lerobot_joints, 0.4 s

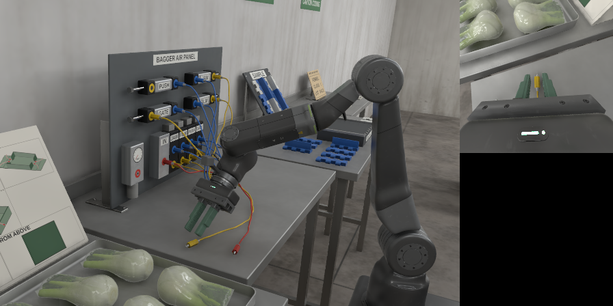R joints -20 25 86 49 51 -81, 525 261 45, 18 68 -71, 97 -25 0, 24. Torso joints 295. Base. Camera 52 1123 538, 40 -87 -29, -90 -43 6
{"j1.pos": -19.9, "j2.pos": 24.9, "j3.pos": 86.3, "j4.pos": 48.5, "j5.pos": 50.8, "j6.pos": -81.4, "grip.pos": 22, "t1.pos": 295.0, "forward.pos": 0.0, "left.pos": 0.0, "turn_left.pos": 0.0}

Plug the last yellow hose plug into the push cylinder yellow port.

{"j1.pos": -19.8, "j2.pos": 26.0, "j3.pos": 88.0, "j4.pos": 50.1, "j5.pos": 48.1, "j6.pos": -83.0, "grip.pos": 22, "t1.pos": 295.0, "forward.pos": -0.1, "left.pos": 0.0, "turn_left.pos": 0.0}
